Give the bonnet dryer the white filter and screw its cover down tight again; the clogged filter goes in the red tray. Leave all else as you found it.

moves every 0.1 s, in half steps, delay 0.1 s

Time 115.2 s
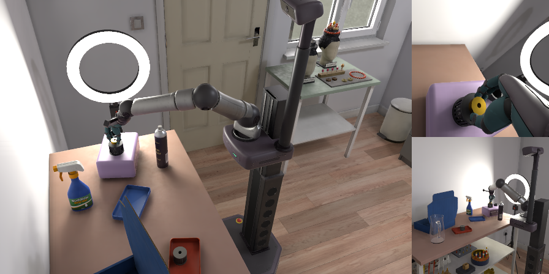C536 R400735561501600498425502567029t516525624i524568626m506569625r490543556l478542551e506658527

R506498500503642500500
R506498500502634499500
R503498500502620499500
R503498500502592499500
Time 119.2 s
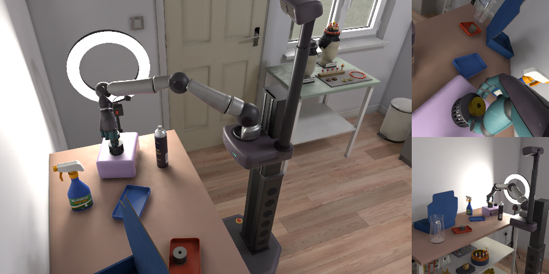C536 R400735561500600500529500404049t515515624i524578625m507579626r490540566l479539560e476672589

hold
R503498500
Rt500505500i500495500m500495500
R503498500500502500500
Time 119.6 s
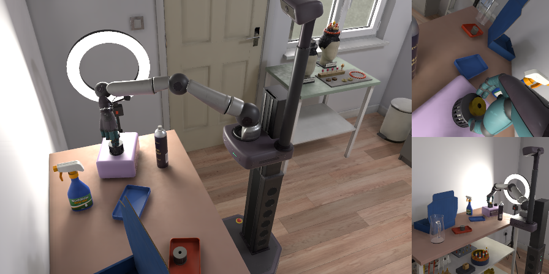C536 R400735561500600500530500405049t515515624i524578625m507579626r490540566l479539560e476674589

R503498500500504500500t500505500i500495500m500495500
R503498500500506500500t500504500i500495500m500494500
R503498500500508500500t500504500i500495500m500494500
R503498500501510502500i500495500m500494500
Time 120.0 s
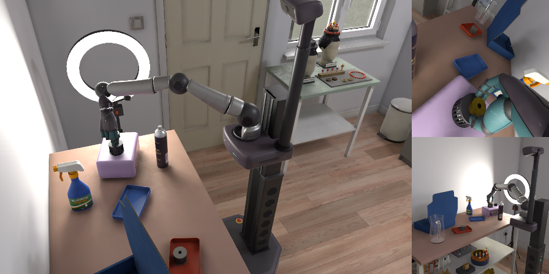C536 R400735561500600500528500404036t515521624i524571625m507571626r490540566l479539560e476673589

R503498500501512502500t500504500i500495500m500499500
R504498502500520500500t500502500i500499500m500498499
R505498503500534500500t501512498i499496499m499493498r500500498l500501498
R504498505500566500500t502517496i499493498m499490497r500500497l501500497
